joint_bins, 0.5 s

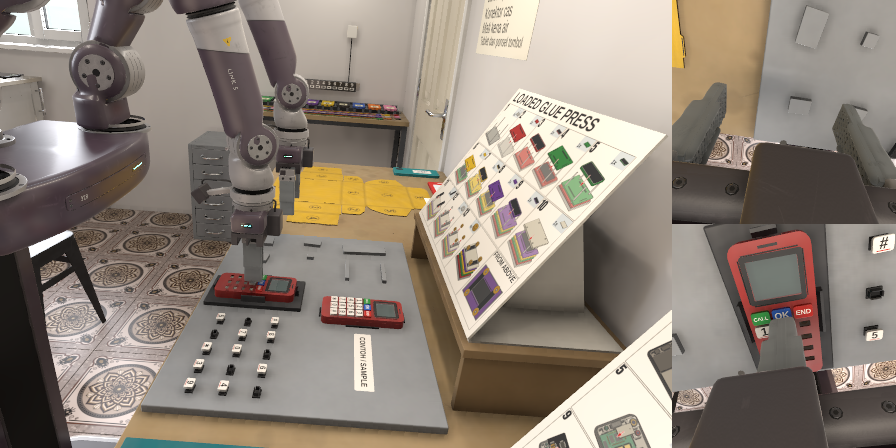R joints -29 32 30 101 -1 17 31, 371 -16 894, 1 0 -100, -1 -100 0, 0. L joints 5 21 31 105 0 22 -5, 403 218 943, 1 0 -100, 0 -100 0, 94. Torso joints 762. Base. Camera 502 -679 1274, 0 92 -39, 100 3 7

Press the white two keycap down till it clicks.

128 133 130 125 128 124 128 1 128 129 128 127 128 128 128 255 128 128 128 128
